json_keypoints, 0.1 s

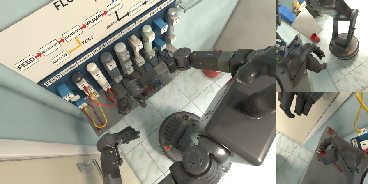R 441 194 39, 1 0 -100, 26 96 0, 21, tips 15 29 124, 24 64 125, 6 65 125, -10 40 66, -22 39 60. L 299 305 61, 1 0 -100, 42 91 0, 20, tips 15 -29 124, 23 -65 125, 6 -64 125, -10 -40 66, -22 -39 60. Base. Camera 151 279 972, 31 -23 -92, -79 -61 -11
{"right": {"points": [439.9, 193.5, 159.0, 435.4, 174.3, 38.9, 446.1, 213.4, 39.1], "thumb": [15.4, 29.0, 123.9], "index": [23.5, 64.4, 125.1], "middle": [6.3, 64.7, 125.4], "ring": [-10.0, 40.1, 65.8], "little": [-21.6, 39.3, 59.6]}, "left": {"points": [298.4, 305.4, 181.2, 307.6, 323.2, 61.2, 290.7, 286.4, 61.2], "thumb": [14.9, -29.1, 124.3], "index": [23.3, -64.6, 125.5], "middle": [6.4, -64.4, 124.9], "ring": [-9.8, -40.2, 66.2], "little": [-21.6, -39.1, 59.7]}, "base": [0.0, 0.0, 0.000]}

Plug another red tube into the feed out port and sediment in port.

{"right": {"points": [433.4, 194.0, 146.0, 428.6, 174.8, 25.9, 439.5, 214.2, 26.2], "thumb": [15.5, 28.8, 123.9], "index": [23.5, 64.6, 125.2], "middle": [6.3, 65.2, 125.8], "ring": [-10.1, 40.3, 66.4], "little": [-21.1, 39.4, 60.0]}, "left": {"points": [298.0, 305.7, 181.5, 307.2, 323.6, 61.4, 290.3, 286.6, 61.5], "thumb": [14.8, -29.2, 124.7], "index": [23.3, -64.8, 125.5], "middle": [6.4, -64.3, 124.7], "ring": [-10.0, -40.3, 66.1], "little": [-21.4, -39.1, 59.8]}, "base": [0.2, 0.0, -0.001]}
